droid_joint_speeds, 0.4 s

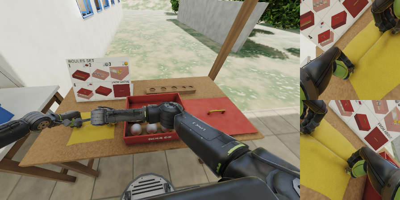R joints 67 -12 -89 72 30 -82 82, 470 185 15, -1 1 -100, 99 10 -1, 4, tips 15 32 125, 21 54 125, 4 48 125, -13 47 122, -28 49 109. L joints 77 74 -100 101 69 -33 22, 483 360 13, -2 -2 -100, -96 28 1, 0, tips 15 -33 122, 18 -43 123, 5 -42 123, -12 -47 122, -28 -49 110. Torso joints 391. Base. Head -9 46. Camera 102 -9 561, 68 -11 -72, -16 -99 0

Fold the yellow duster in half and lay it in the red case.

[0.03, 0.01, 0.04, 0.04, 0.02, -0.05, -0.01, 1.00, 0.001, 0.020, -0.003, 0.000, 0.000, 0.000, 0.000, 0.000, 0.000, 0.000, 0.000, 0.000, 0.000, 0.000, 0.000, 0.04, 0.03, 0.03, 0.03, 0.04, -0.06, -0.03, 1.00, 0.002, -0.006, -0.002, 0.000, 0.000, 0.000, 0.000, 0.000, 0.000, 0.000, 0.000, 0.000, 0.000, 0.000, 0.000, 0.000, 0.000, 0.000, 0.000, 0.00, 0.00]
